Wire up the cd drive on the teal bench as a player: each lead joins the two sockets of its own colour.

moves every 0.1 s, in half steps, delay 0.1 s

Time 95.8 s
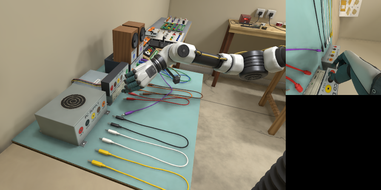C536 R489598388420559514477493403008t515531624i515564625m506543574r490540566l479539560e611572401

hold
hold
hold
hold
hold
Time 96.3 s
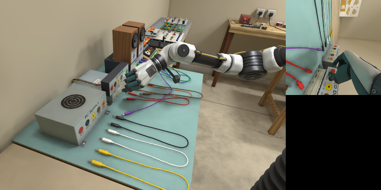C536 R489598389420559514478493403008t515531624i515564625m506543574r490540566l479539560e611572400

hold
hold
hold
R499496485
R496496469
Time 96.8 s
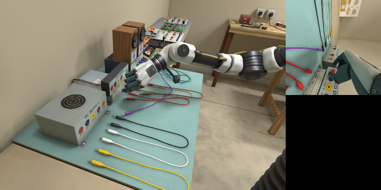C536 R489598389420559514478493403008t515531624i515564625m506543574r490540566l479539560e611572400

R491496451
R487496437501502503500
R485498419501504503500
R482500408501504503500
R482500403501504503500
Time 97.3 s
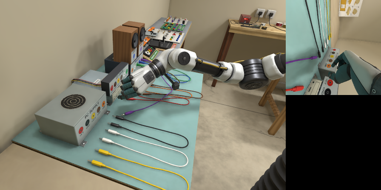C536 R486598376420558515476493403008t515531624i515564625m506543574r490540566l479539560e608578389

R482498403501504504500
R482500403
R481498405501502503500
R482498414
R486498428
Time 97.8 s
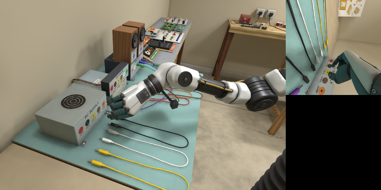C536 R481599351419556518474493404008t515531624i515564625m506543574r490540566l479539560e603583366

R491498444
R494498462
R498496480
R501496492
hold
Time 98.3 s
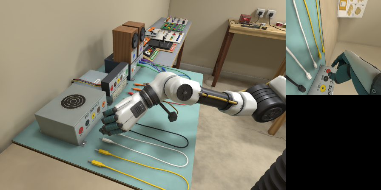C536 R478599338419556518474493404008t515531624i515564625m506543574r490540566l479539560e600583355

hold
R503508497500502500500
R505522497500504500500
R505538497500506500500
R505548497500508500500
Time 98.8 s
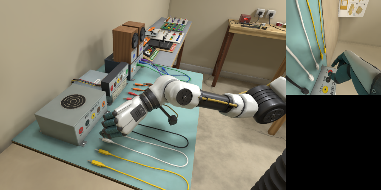C536 R478603338419556520472493404008t515531624i515564625m506543574r490540566l479539560e601583354

R505552497
R505546497
R504534499
R504522499
R504508499
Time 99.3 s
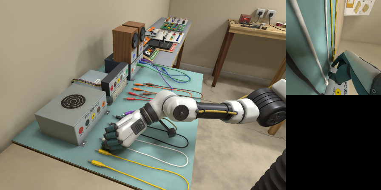C536 R479615338420556522469493405008t515531624i515564625m506543574r490540566l479539560e603584352

hold
R503500499
Rt502499501
Rt502503501i500496500
hold
Rt502505500i500496500
Rt502506500i500496500
